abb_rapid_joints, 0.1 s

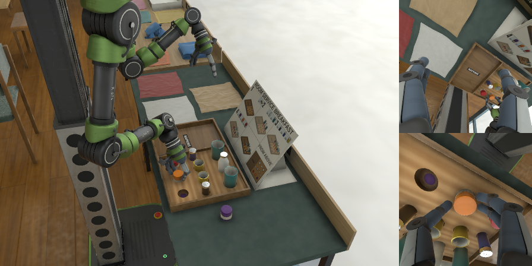R joints -48 -28 103 -39 -86 -71, 242 -145 54, -1 0 -100, -58 81 0, 45, tips 0 -34 145, 12 28 146, -12 29 146. L joints 16 -1 123 40 -106 121, 447 252 302, 0 0 -100, 50 -87 0, 126, tips 0 75 145, 12 -74 147, -12 -74 147. Torso joints 811. Base. Camera 101 -1199 1135, 17 76 -63, 97 -22 -1
T_ROB_R: MoveAbsJ [-47.8,-27.7,102.5,-38.8,-86.1,-71.1], vmax, fine, tool0;
T_ROB_R: g_MoveTo 45.1;
T_ROB_R: Set_thumb [0.0,-33.7,145.2];
T_ROB_R: Set_index [11.5,27.5,146.0];
T_ROB_R: Set_middle [-11.5,29.4,145.8];
T_ROB_L: MoveAbsJ [15.6,-0.7,122.6,40.3,-105.7,121.3], vmax, fine, tool0;
T_ROB_L: g_MoveTo 126.1;
T_ROB_L: Set_thumb [0.0,75.2,145.4];
T_ROB_L: Set_index [11.5,-74.1,146.5];
T_ROB_L: Set_middle [-11.5,-74.1,146.5];
Set_torso [811.2];
Set_base [0.0,0.0,0.0];

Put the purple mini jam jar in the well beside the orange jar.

T_ROB_R: g_MoveTo 55.0;
T_ROB_R: Set_thumb [0.0,-36.6,145.2];
T_ROB_R: Set_index [11.5,34.7,145.9];
T_ROB_R: Set_middle [-11.5,35.0,145.8];
Set_base [-0.2,0.0,0.0];
